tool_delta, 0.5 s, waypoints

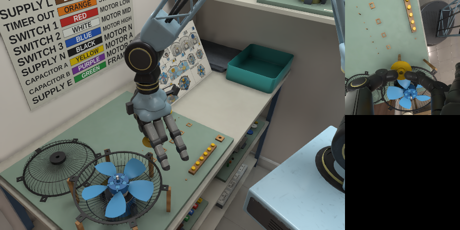R -53 564 587, 3 100 -4, 56 -5 -83, 13, tips 0 -22 158, 30 126 155, 0 14 160, -30 126 156. Base. Camera 763, 1 63 78, 100 -2 0

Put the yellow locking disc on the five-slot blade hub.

R380540502499500493487t500503499i500500500m500496498r500500500 B500500500
